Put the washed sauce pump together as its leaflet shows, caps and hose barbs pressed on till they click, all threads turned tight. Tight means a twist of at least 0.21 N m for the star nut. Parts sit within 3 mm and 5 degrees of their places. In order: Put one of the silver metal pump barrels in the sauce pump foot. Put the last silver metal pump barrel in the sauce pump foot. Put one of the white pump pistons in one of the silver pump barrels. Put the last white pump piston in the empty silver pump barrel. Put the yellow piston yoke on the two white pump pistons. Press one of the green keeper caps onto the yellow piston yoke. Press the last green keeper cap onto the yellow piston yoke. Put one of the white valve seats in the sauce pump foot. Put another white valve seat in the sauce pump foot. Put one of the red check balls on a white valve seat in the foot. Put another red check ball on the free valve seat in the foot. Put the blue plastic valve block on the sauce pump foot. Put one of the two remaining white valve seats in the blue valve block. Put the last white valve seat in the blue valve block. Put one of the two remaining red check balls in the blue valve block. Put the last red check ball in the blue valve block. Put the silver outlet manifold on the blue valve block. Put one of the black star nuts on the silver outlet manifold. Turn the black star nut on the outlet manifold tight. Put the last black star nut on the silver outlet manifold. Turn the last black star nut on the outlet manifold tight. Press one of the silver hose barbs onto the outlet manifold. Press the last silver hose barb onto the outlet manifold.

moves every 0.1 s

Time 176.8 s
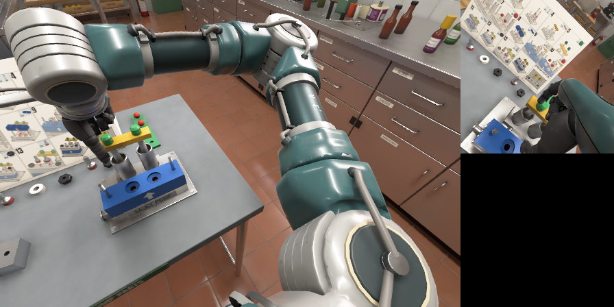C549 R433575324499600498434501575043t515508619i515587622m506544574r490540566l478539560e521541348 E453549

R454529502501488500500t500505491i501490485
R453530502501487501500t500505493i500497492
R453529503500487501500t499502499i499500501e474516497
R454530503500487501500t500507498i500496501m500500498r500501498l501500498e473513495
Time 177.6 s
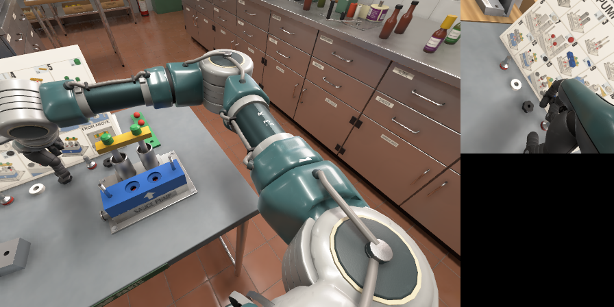C549 R395600327501600500412501547026t516518608i516575608m506544573r490540565l479539559e496553344 E453549

R454529503500487502500t500498499
R456528503500488501500i500501500
R461525502500490501500
R467521501501491501500
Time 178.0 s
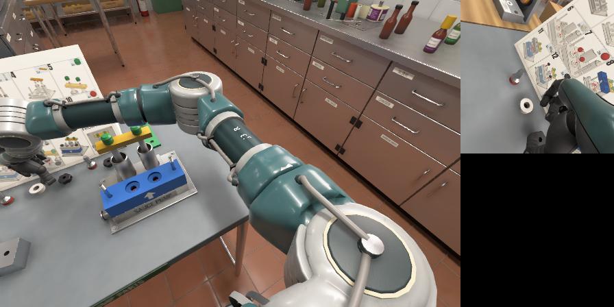C549 R378611328501600499405501532028t516517607i516577608m506543574r490540566l479539560e483560337 E453549

R475515501501493502500e479508486
R483511500500495501500
R490506500500497501500
hold
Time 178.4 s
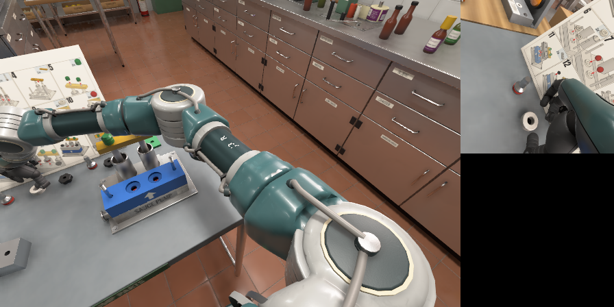C549 R370616329501600500403501524028t516517607i516577608m506543574r490540566l479539560e477563333 E453549

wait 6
R500499499
hold
hold
hold
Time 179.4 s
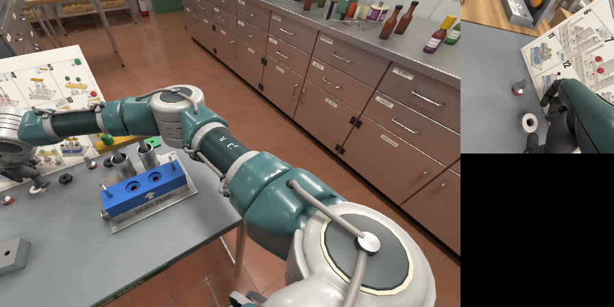C549 R370616329500600500403500524028t516517607i516577608m506543574r490540566l479539560e477563333 E453549

R500507500t500501500i500498500
R500515501t500504499i500496499m500500498r500500498l500500499
R501519501t500501500i500499500m500501500r500499500l501500500
R501515500m500500501r500500501
